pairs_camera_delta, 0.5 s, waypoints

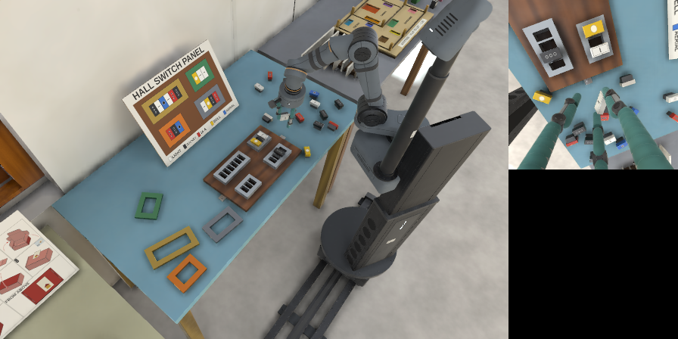R 136 -215 1555, -4 45 89, -96 -27 9, 51. Base. Camera 2219, 1 -57 -82

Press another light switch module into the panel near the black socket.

position x=-23 y=+37 z=-34 rotation rx=-25.3 ry=+11.1 rz=+12.5 grip=-11 | base forward=+0 left=+0 turn_left=+0.0
